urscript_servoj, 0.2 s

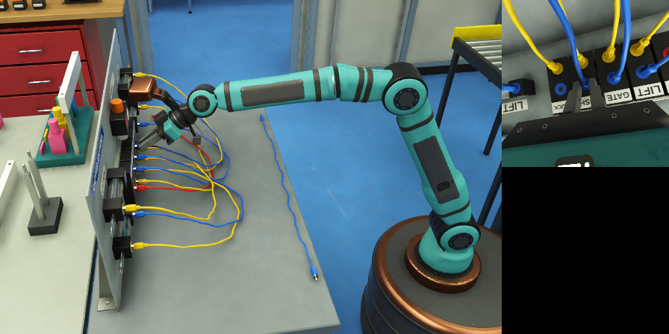R joints -6 23 76 18 27 -22, 1061 134 997, 79 22 -57, -27 96 0, 16. Camera 617 1255 1803, 9 -79 -61, -99 -11 0
servoj([-0.1012, 0.4033, 1.3214, 0.3192, 0.4735, -0.3818])
rq_move(218)

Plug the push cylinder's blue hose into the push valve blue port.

servoj([-0.1013, 0.4006, 1.3261, 0.3185, 0.4743, -0.3814])
rq_move(186)
